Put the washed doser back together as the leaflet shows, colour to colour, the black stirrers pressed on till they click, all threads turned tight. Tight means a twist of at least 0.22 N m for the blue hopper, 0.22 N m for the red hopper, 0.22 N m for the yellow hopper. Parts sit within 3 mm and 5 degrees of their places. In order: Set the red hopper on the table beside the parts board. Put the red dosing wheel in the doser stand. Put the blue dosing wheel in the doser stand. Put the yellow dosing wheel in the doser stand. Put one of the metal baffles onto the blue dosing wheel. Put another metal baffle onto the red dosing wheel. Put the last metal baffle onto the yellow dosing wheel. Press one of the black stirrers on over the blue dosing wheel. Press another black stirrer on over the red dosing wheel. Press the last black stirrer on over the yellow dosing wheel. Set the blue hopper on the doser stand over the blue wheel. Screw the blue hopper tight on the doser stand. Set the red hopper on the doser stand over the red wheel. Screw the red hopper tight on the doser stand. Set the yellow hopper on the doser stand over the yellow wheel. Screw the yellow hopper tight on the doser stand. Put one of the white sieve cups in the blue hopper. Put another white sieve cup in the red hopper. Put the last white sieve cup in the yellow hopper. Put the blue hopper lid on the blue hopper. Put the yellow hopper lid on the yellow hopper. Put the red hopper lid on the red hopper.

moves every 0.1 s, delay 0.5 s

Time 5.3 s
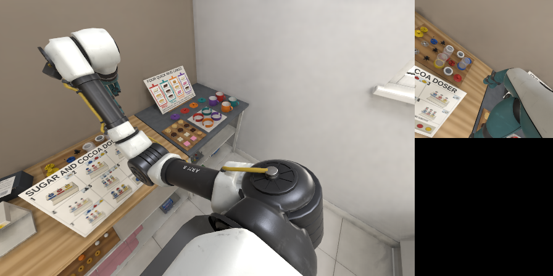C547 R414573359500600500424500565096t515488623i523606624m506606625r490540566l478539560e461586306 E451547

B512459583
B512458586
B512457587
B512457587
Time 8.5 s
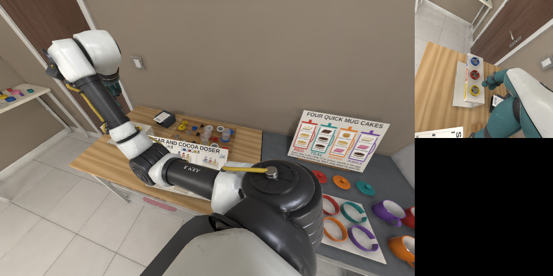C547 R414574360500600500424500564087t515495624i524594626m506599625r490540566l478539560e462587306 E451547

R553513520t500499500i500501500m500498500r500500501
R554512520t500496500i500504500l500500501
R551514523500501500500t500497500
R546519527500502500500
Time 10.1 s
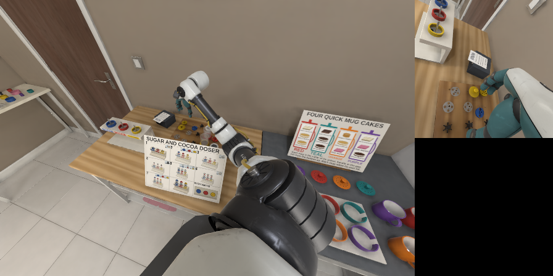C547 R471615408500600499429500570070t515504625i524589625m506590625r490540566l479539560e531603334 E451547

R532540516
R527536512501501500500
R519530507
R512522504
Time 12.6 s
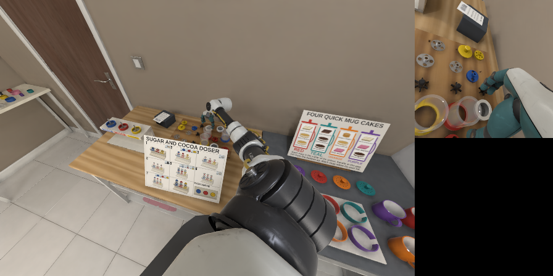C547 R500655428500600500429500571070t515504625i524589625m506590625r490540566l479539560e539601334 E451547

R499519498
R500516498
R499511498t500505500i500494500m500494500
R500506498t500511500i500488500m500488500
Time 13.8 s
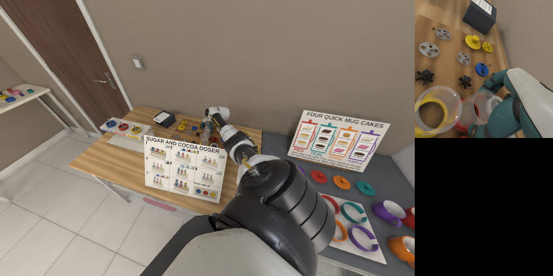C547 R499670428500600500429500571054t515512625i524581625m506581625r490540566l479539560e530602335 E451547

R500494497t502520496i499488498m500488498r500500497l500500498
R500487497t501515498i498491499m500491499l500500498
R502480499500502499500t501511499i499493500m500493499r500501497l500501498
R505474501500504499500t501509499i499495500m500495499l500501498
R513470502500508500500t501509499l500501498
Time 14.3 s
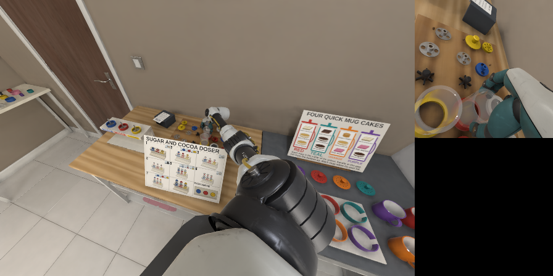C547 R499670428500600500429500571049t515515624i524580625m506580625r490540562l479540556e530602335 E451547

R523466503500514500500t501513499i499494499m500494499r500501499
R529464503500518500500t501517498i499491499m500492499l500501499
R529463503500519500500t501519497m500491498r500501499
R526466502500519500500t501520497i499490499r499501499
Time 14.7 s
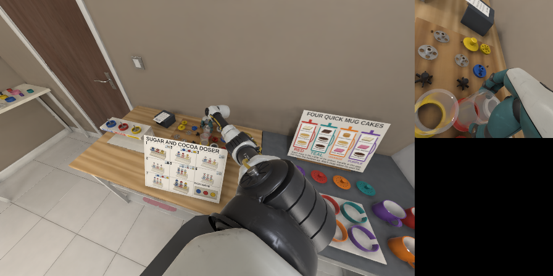C547 R499665428500600500430500572051t515513625i524579626m506579625r490540558l478540553e532602334 E451547

R524470501500519500500t501519497
R524476500500519500500t501518498i499491499r500501499
R526480499500519500500
R527486498500519500500
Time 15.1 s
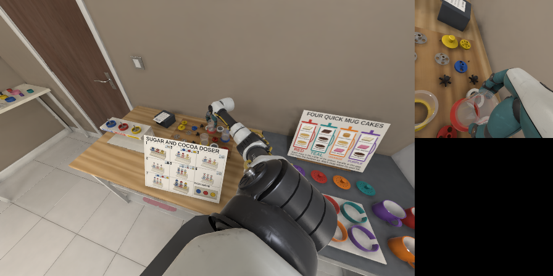C547 R508653430500600500445500584051t515513625i524579626m506579626r490541557l478541551e543602333 E451547

R528490497500519500500t501517498m500492498
R530493497500519500500
R531495496500519500500t500516498i499492499
R532498496500520500500
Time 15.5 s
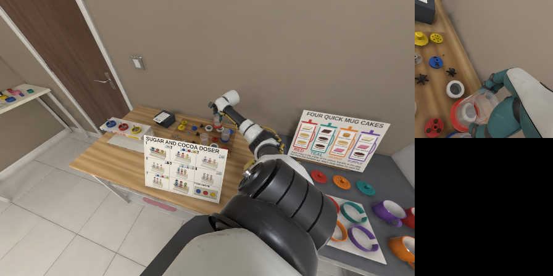C547 R517643431500600500466500594050t515513624i524579626m506579625r490542556l478542551e554598333 E451547

R531501496500520500500
R532505495500519500500t501516498
R532509494500519500500
R532513492500519499500
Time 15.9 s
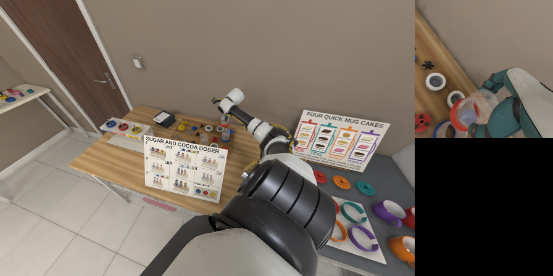C547 R529639431500600500494500600051t515513625i524579626m506579625r490543556l478542551e562593332 E451547

R531519489500519499500
R528526485500519500500
R525533481500519500500
R520537479500518500500
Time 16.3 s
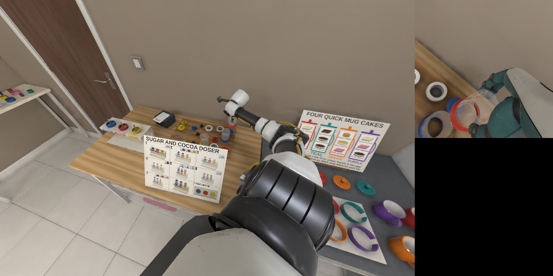C547 R542641430500600500521500598051t515513625i524579626m506579625r490543556l478542551e569589330 E451547

R515539480500516500500
R509533484500513499500
R504524489500509499500
R500513495500505500500
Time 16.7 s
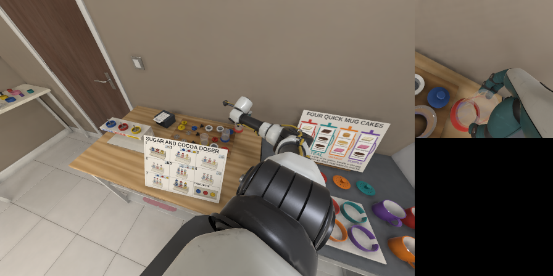C547 R554650426500600500546500589051t515513625i524579626m506579625r490543556l478542551e571589328 E451547

R499507497
R499502499
hold
hold
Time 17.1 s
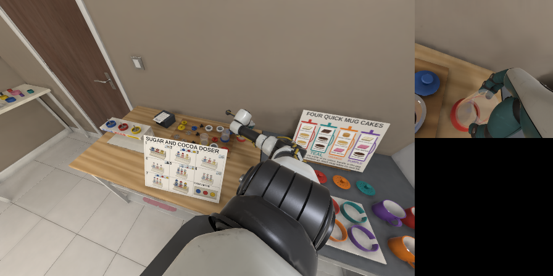C547 R559665420500600500563500578051t515513625i524579626m506579625r490543556l478542551e569598323 E451547

hold
hold
hold
hold
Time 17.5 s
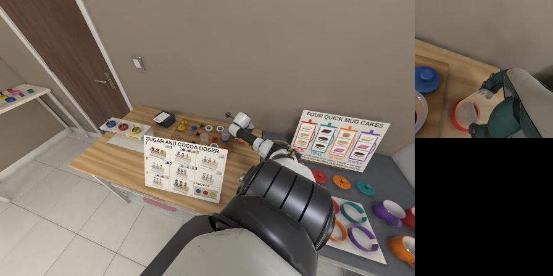C547 R560669419500600500565500576051t515513625i524579626m506579625r490543556l478542551e566602322 E451547

hold
R499498500
hold
R499498499
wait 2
R500499499
R500501499
R499503499
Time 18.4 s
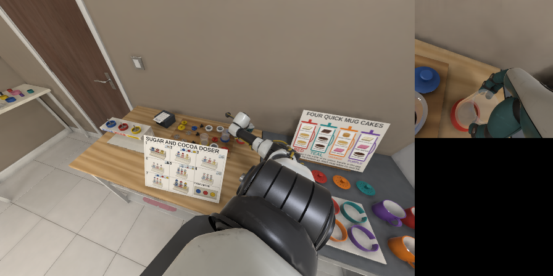C547 R560669419500600500565500576051t515513625i524579626m506579625r490543556l478542551e565602323 E451547

R499503498
R499503498
R499503498
R499503499
R499502499
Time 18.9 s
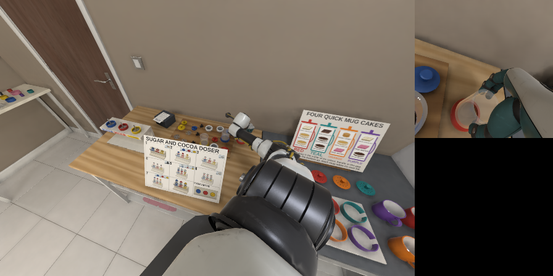C547 R560669419500600500565500576051t515513625i524579626m506579625r490543556l478542551e565603322 E451547

R500501499
R499498499
hold
R500498499
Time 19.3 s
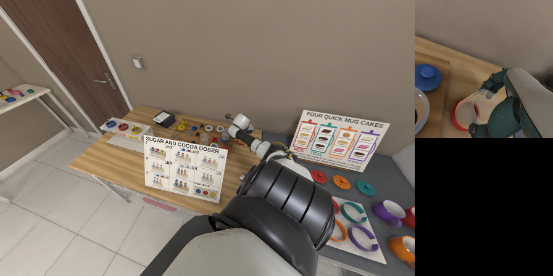C547 R560671419500600500565500576051t515513625i524579626m506579625r490543556l478542551e563604322 E451547

hold
hold
hold
Rt501511499i499495499m500496499
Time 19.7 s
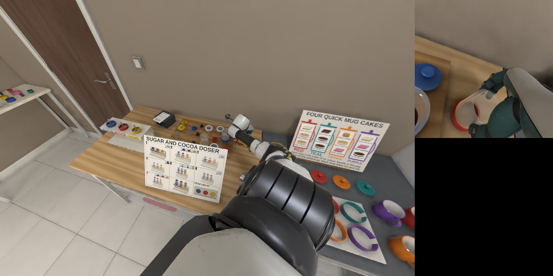C547 R560672420500600500565500576051t515513625i524579625m506579625r490543556l478542551e563605323 E451547

Rt500503500i500499500m500499500
Rt500498500i500502500m500501500
Rt500496500i500503500m500503500
Rt500494500i500507500m500507500r500500501l500500501
Rr500500503l501498503
Rt500498500r500499504l500499503
Rm500501500r500498507l501498505
R499496499r500499504l500499503
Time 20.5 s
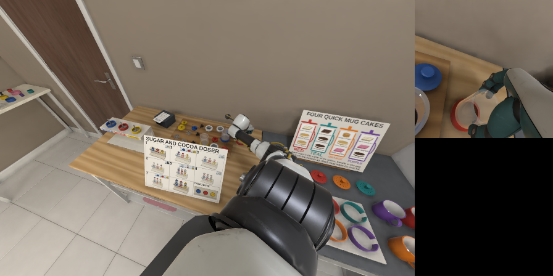C547 R560672419500600500565500576054t515511625i524580625m506580625r490543556l478542551e563605322 E451547

R499489499r499500504
R499481499r500500502l500500502
R500474499500498500500r500500502
R499471498500495499500t500508500i500492500m500492500r500499502l501500503
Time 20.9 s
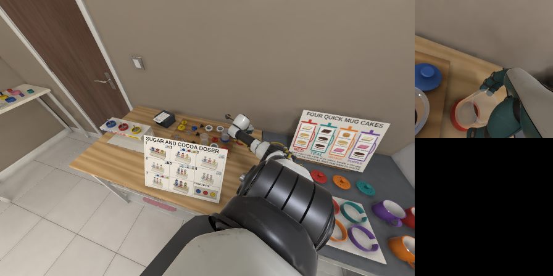C547 R560672419500600500565500576065t515506625i524586625m506586625r490542559l478540554e563605322 E451547

R496472498500489499500t500511500i500488500m500488500
R491477498500484500500t500511500i500488500m500488500
R487483500499481501500t500510500i500488500m500488500
R484487502499481501500t500510500m500490500
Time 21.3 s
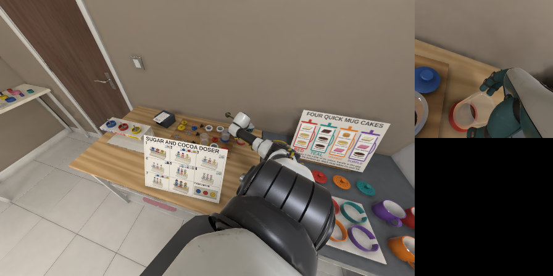C547 R560669419500600500565500576064t515507625i524586625m506586625r490541564l478539557e565602322 E451547

R481491504500480500500t500509500m500495500
R479494505500479500500t500504500i500496500m500496500
R478497504500479500500i500498500m500499500
R478497504500480500500t500507498i499495499m500495499r500500499l500500499
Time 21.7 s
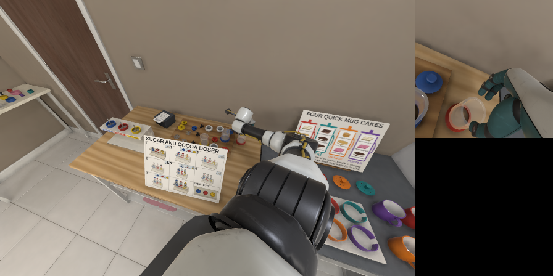C547 R558658419501600500552499586042t515517625i524575625m506575625r490540566l479539559e575591324 E451547

R479497502500480500500t500502500i500499500m500499500r500500501l500499500
R481497500500479500500
R482497498500479500500r500500501l500500501
R483497496500479501500m500501500
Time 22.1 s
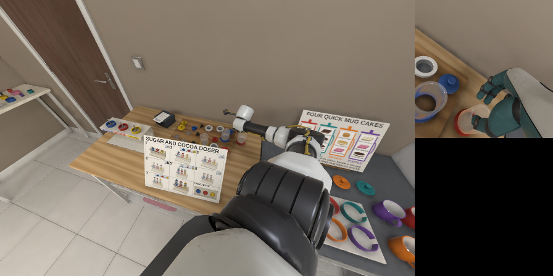C547 R551656421501600500530500595026t515526625i524568626m506567625r490540566l479539560e578586325 E451547

R482498495500480501500
R481499493500480500500
R479500492500480500500
R477500491500479500500
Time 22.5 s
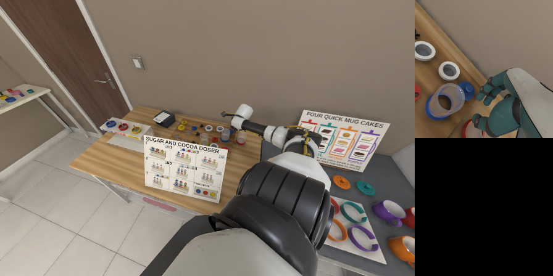C547 R543656422501600500498500600022t515528625i524565625m506565625r490540566l479539560e576587325 E451547

R475502491500479500500
R473505492500479500500
R472511495500480500500
R472516500500481500500
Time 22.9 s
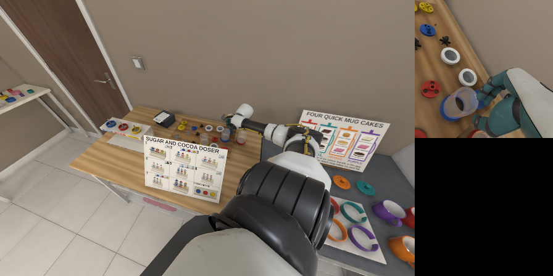C547 R536656420501600500471501596023t515528625i524566626m506566625r490540566l478539560e577585326 E451547

R473524504500482500500
R474528507500484500500
R480527506500488500500
R486520505501492500500
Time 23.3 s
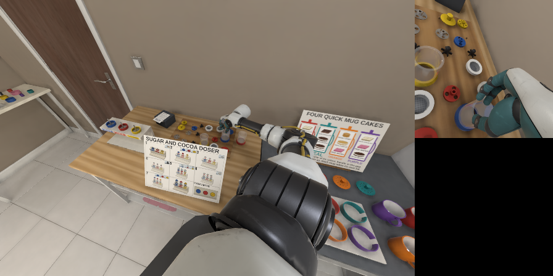C547 R526658417501600500445501584023t515528625i524566626m506566625r490540566l478539560e574589326 E451547

R494512502501496500500
R498505500501498500500
hold
R500498498
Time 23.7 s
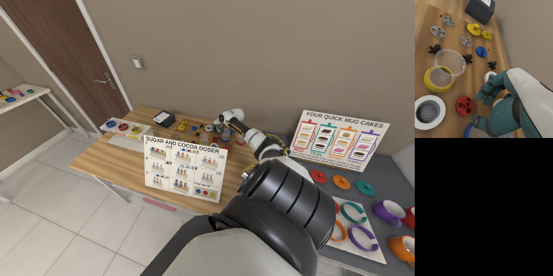C547 R516668419500600499428501569023t515528625i524566626m506566625r490540566l478539560e558601328 E451547

R500498498
hold
hold
R500500499
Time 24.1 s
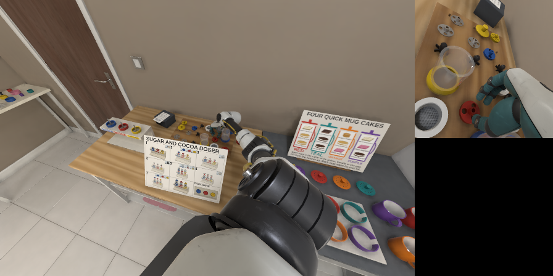C547 R513673421500600500424500565023t515528625i524566626m506566625r490540566l478539560e548604330 E451547

R500503499
R499508498
R499512498
R500513498
R500511499t500504500i500497500m500498500
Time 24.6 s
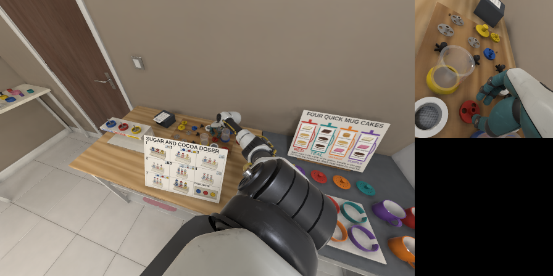C547 R513673421500600500424500565023t515528625i524566626m506566625r490540566l478539560e548604330 E451547

R500507498t500506500i500494500m500495500
R499503497t500506500
R500500498t500506500i500494500m500495500
Rt500506500i500494500m500495500
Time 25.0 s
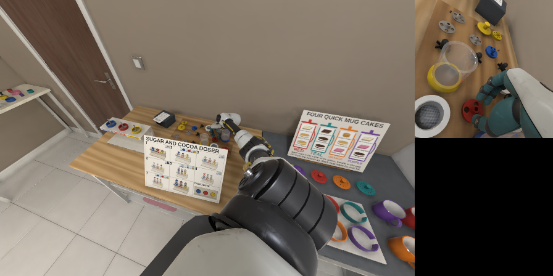C547 R513677421500600500424500565023t515528625i524566626m506566625r490540566l478539560e545604331 E451547

Rt500506500i500494500m500495500
R500499497t500506499i499499499m500495500
Rt500504499i499497499m500499500
Rt500508497i499495498m500498498r500500498l500500498
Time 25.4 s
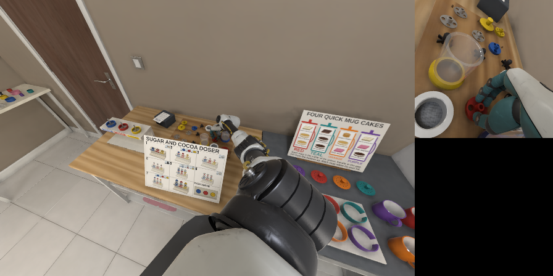C547 R514681421500600500424500565014t515532625i524561626m506562625r490540566l478539560e541604332 E451547

Rt501509497i499493498m500497498r500500497l501500497
R500498497t501510497m500496498
R500493498t501511497i498493498m500495498r500500497l501501497
R500486498500501499500r500500497
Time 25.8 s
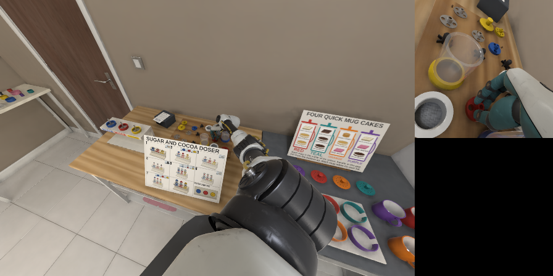C547 R513681421500600500424500565006t515536625i525557626m506557626r490540566l478539560e540604333 E451547

R500474500500505500500t501511496l501500498
R499465500500510500500r500500497l500500498
R496455499500515500500
R493449497500518500500r500501497l500500498
R492447496500519500500
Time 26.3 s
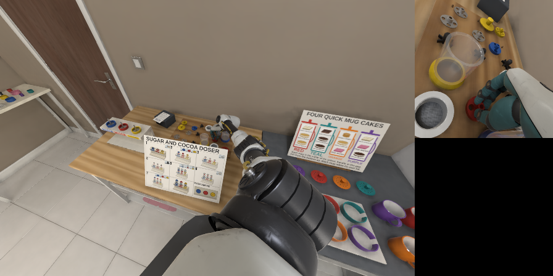C547 R514681421500600500424500565004t515538625i524557626m506557625r490540563l479539557e541604332 E451547

R492448495500520500500r500501498l500501498
R492449494500520501500
R492451493500519501500
R492455493500518500500r500501499l500501499
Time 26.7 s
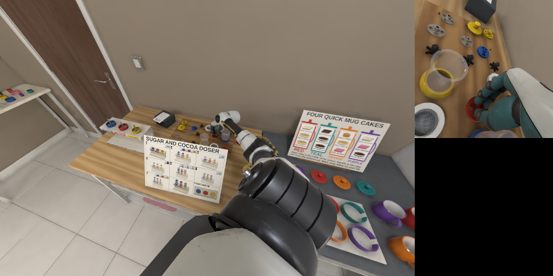C547 R513669421501600500432501573004t515538624i524557626m506557625r490540560l479540554e551604329 E451547

R493461494499516500500
R495469496499512500500
R496478497500508500500t502510497r499501499
R497487498500505500500
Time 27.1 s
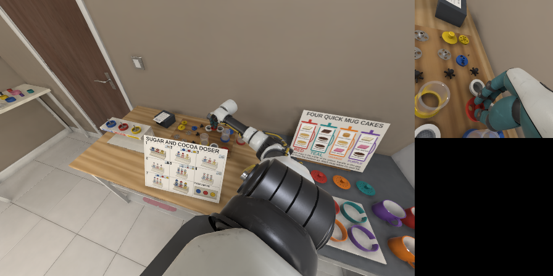C547 R510649420501600500453500588004t515538624i524557626m506557625r490541558l478541552e561599328 E451547

R498492498500503500500
hold
hold
R500498499
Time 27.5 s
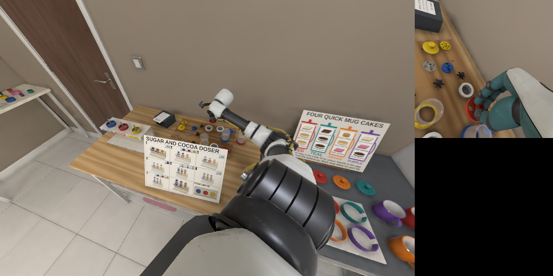C547 R508634418500600500474500596004t515538624i524557626m506557625r490542557l478542551e563595330 E451547

hold
hold
B503501501
B508503502
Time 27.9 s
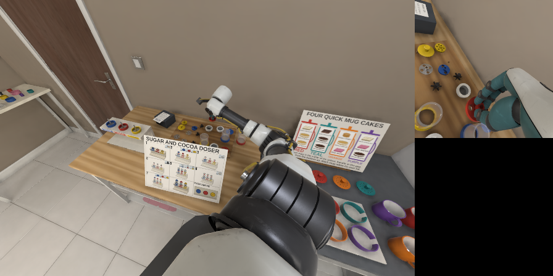C547 R507630418500600500479500598004t515537625i524557626m506557625r490542556l478542551e562595330 E451547

B514505502
B520506503
B525508505
B529510506
B533511506
B538512507
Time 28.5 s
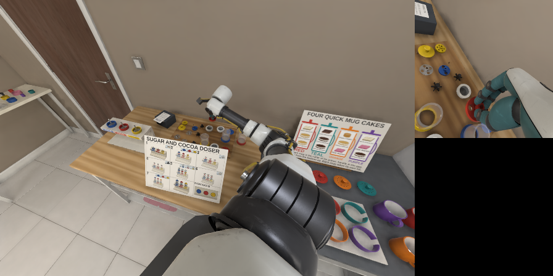C547 R507630418500600500479500598004t515537625i524557626m506557625r490542556l478542551e561595331 E451547

B541514508
R498499500 B545515508
B547516509
B550517510
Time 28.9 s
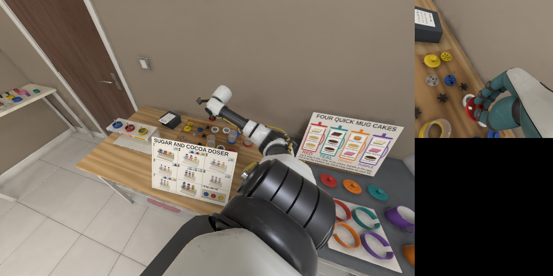C547 R507630418500600500479500598004t515537625i524557626m506557625r490542556l478542551e559595331 E451547

B551518510
B553518510
B554518510
B553518510
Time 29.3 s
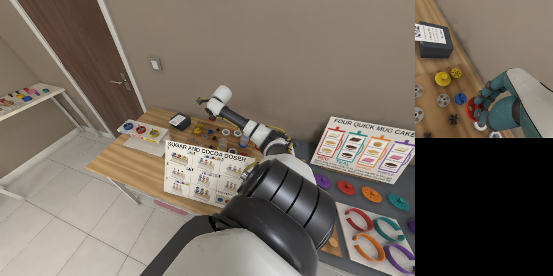C547 R507630418500600500479500598004t515537625i524557626m506557625r490542556l478542551e562595331 E451547

B552518510
B552517510
B552517509
B549517509
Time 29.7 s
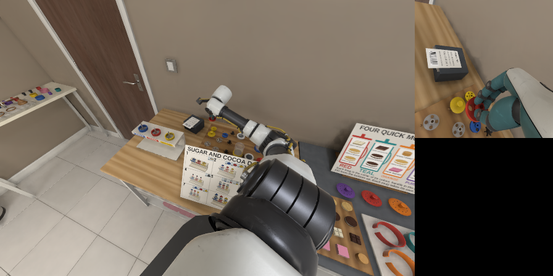C547 R507630418500600500479500598004t515537625i524557626m506557625r490542556l478542551e562595331 E451547

B545516509
B543514508
B539513507
B535512507
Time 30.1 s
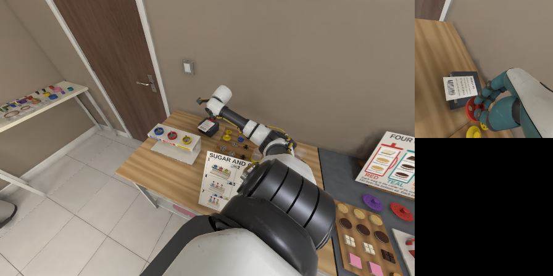C547 R507630418500600500479500598004t515537625i524557626m506557625r490542556l478542551e562595330 E451547

B531511506
B527509505
B522507504
B516505503
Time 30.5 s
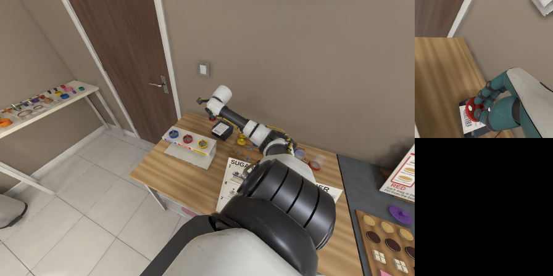C547 R507630418501600500479500598004t515537625i524557626m506557625r490542556l478542551e563595330 E451547

B511503502
B506502501
hold
hold
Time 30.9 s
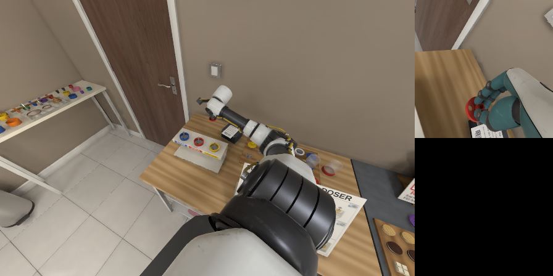C547 R507630418500600500479500598004t515537625i524557626m506557625r490542556l478542551e563595330 E451547

hold
hold
hold
R497498495500498500500
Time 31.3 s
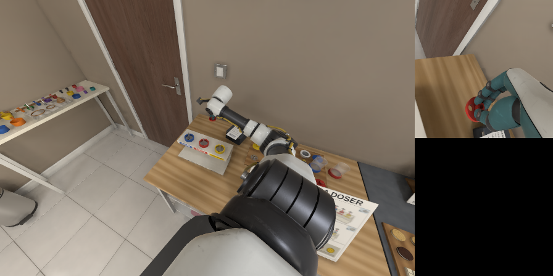C547 R508630418500600500479500598004t515537625i524557626m506557625r490542556l478542551e563595330 E451547

R494497490500495500500
R490496484500490500500
R486496479500487500500
R480497473500483500500
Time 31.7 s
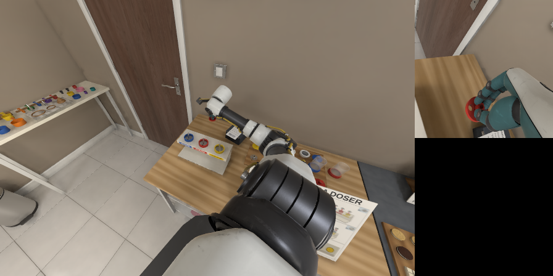C547 R507630418500600500479500598004t515537625i524557626m506557625r490542556l478542551e562595331 E451547

R474498469500481500500
R472498469500480500500
R472498470500479500500
R474497472499479501500
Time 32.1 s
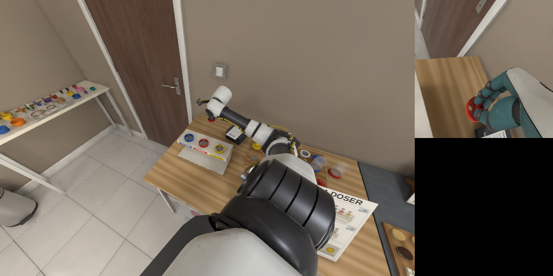C547 R505630415500600500472500596004t515537625i524557626m506557625r490542556l478542551e565593330 E451547

R477497473499479501500
R480497475499479500500
R483497477500479500500
R485498478500479500500
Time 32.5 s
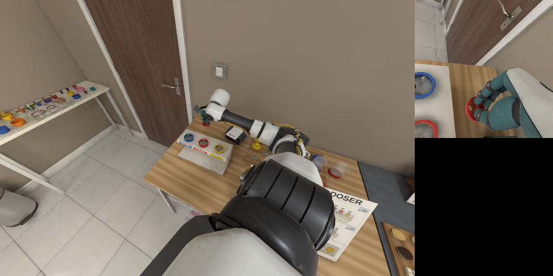C547 R496630404501600500450500586004t515537625i524557626m506557625r490542556l478542551e569590329 E451547

R487499479500479500500
R488499481500479501500
R491499485500479501500
R495499489499481500500
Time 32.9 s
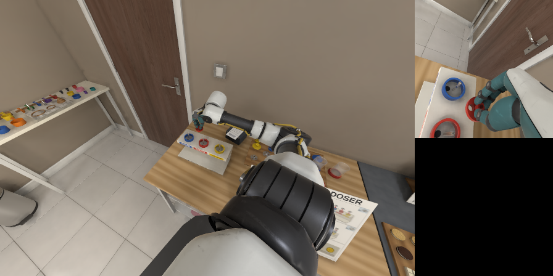C547 R488629393500600500427500569004t515537625i524557626m506557625r490542556l478542551e570589329 E451547

R498499493499482500500
R501499496500483500500
R503498498500483500500
R506497499500482500500
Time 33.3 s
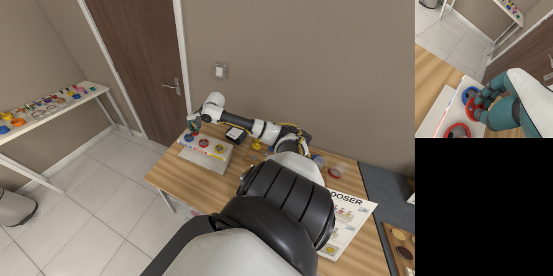C547 R483629385500600500411500545004t515537625i524557626m506557625r490542556l478542551e571588330 E451547

R508497500500480500500
R512498502500479500500
R514501503500479500500
R518503503500479500500
